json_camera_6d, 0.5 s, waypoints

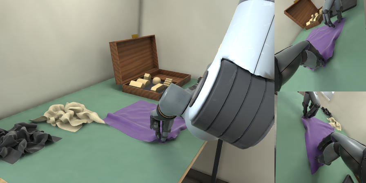R 211 97 999, -11 94 32, -97 -3 -25, 23, tips 17 27 123, 25 66 125, 6 66 125, -13 40 66. L 88 157 824, -4 92 39, 22 39 -89, 0, tips 16 -38 125, 24 -51 125, 6 -50 126, -13 -40 59. Base. Camera 1224, 4 -94 -34
{"right": {"position": [0.211, 0.097, 0.999], "rotation": [0.225, 0.334, -0.915, -0.968, -0.031, -0.249], "gripper": 0.023, "thumb": [0.017, 0.027, 0.123], "index": [0.025, 0.066, 0.125], "middle": [0.006, 0.066, 0.125], "ring": [-0.013, 0.040, 0.066]}, "left": {"position": [0.088, 0.157, 0.824], "rotation": [0.975, -0.054, 0.217, 0.220, 0.393, -0.893], "gripper": 0.000, "thumb": [0.016, -0.038, 0.125], "index": [0.024, -0.051, 0.125], "middle": [0.006, -0.050, 0.126], "ring": [-0.013, -0.040, 0.059]}, "base": [0.000, 0.000, 0.000]}

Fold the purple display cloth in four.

{"right": {"position": [0.212, 0.099, 1.000], "rotation": [0.226, 0.334, -0.915, -0.968, -0.030, -0.249], "gripper": 0.027, "thumb": [0.016, 0.022, 0.125], "index": [0.025, 0.066, 0.125], "middle": [0.006, 0.067, 0.125], "ring": [-0.013, 0.040, 0.067]}, "left": {"position": [0.088, 0.145, 0.820], "rotation": [0.975, -0.054, 0.218, 0.221, 0.392, -0.893], "gripper": 0.000, "thumb": [0.021, -0.072, 0.109], "index": [0.022, -0.034, 0.118], "middle": [0.006, -0.034, 0.116], "ring": [-0.013, -0.042, 0.057]}, "base": [0.000, 0.000, 0.000]}
